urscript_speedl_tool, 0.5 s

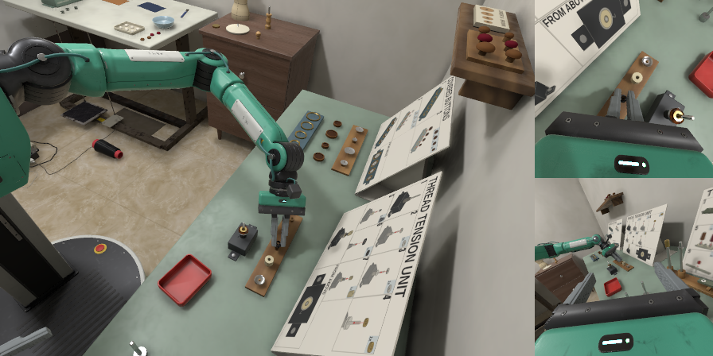R -241 488 85, 81 7 58, 56 17 -81, 110. L 80 652 412, 0 79 -62, -100 0 1, 12. Camera 695, 6 72 69, 100 -8 0

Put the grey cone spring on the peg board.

speedl(in_tool([0.000, 0.000, 0.000, 0.00, 0.00, 0.00]), a=5) # right
rq_move(0) # right
speedl(in_tool([-0.003, 0.001, 0.003, 0.00, 0.00, 0.00]), a=5) # left
rq_move(254) # left
